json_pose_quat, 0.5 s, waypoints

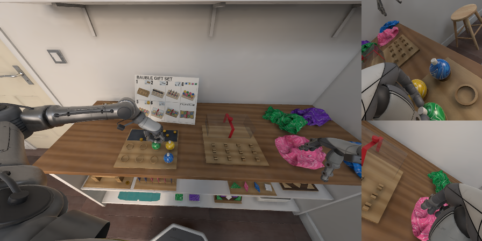R 478 -400 959, 0 0 -100, 100 0 0, 104, tips 9 -10 133, 25 112 135, 6 113 135, -11 113 131. L 491 246 857, 0 0 -100, -7 100 0, 5, tips 17 -36 122, 19 -66 124, 7 -47 80, -11 -43 71. Base. Head 14 42. Camera 135 20 1372, 72 18 -67, 24 -97 0
{"right": {"position": [0.478, -0.400, 0.959], "rotation": [0.000, -0.707, -0.707, 0.001], "gripper": 0.104, "thumb": [0.009, -0.010, 0.133], "index": [0.025, 0.112, 0.135], "middle": [0.006, 0.113, 0.135], "ring": [-0.011, 0.113, 0.131]}, "left": {"position": [0.491, 0.246, 0.857], "rotation": [0.001, -0.036, 0.999, -0.002], "gripper": 0.005, "thumb": [0.017, -0.036, 0.122], "index": [0.019, -0.066, 0.124], "middle": [0.007, -0.047, 0.080], "ring": [-0.011, -0.043, 0.071]}, "base": [0.000, 0.000, 0.000], "head": [0.244, 0.733]}

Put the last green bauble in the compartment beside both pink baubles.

{"right": {"position": [0.478, -0.401, 0.958]}, "left": {"position": [0.492, 0.248, 0.870], "rotation": [0.000, -0.037, 0.999, 0.001], "gripper": 0.000, "thumb": [0.017, -0.041, 0.121], "index": [0.019, -0.061, 0.122]}}
